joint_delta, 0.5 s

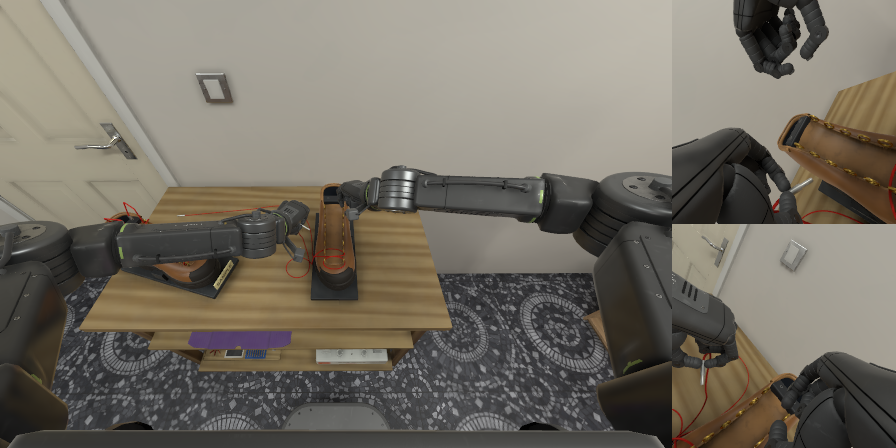R joints 85 37 -100 108 42 -46 70, 545 -20 267, 9 21 -97, 89 41 17, 6, tips 15 26 90, 15 53 92, 5 36 62, -8 34 56, -18 33 50. L joints 72 45 -99 114 11 -53 71, 545 91 215, 35 0 -94, -84 44 -32, 0, tips 15 -31 90, 16 -44 92, 6 -37 57, -8 -34 51, -18 -33 46. Torso joints 849. Base. Head 0 50. Camera 132 0 714, 64 0 -77, 0 -100 0

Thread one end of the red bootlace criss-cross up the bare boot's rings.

R296473548505084400786500t500499501i500500500m500500500r500500500l500501500 L415485547397549597630500t501497499i501503498m500500500r500500500l500500500 B500500500 E500500
